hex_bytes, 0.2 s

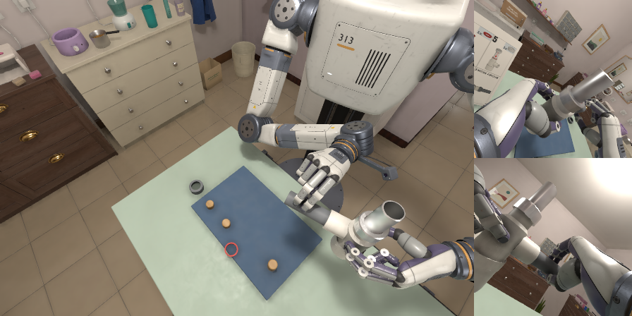R 120 448 187, -67 49 -56, -32 -87 -38, 24, tips 10 25 124, 23 64 125, 5 65 126, -10 43 56, -22 41 51. L 213 450 118, -72 23 66, 66 -8 75, 44, tips 9 -15 123, 23 -74 125, 5 -76 125, -10 -42 56, -22 -41 51. Base. Camera 1529, -3 83 56, 100 4 0

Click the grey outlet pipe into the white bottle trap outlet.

7D87FC807800800800E5E800800800800800800800800800800800800800800800800800800800800800B28800800800800800800800800800800800800800800800800800800
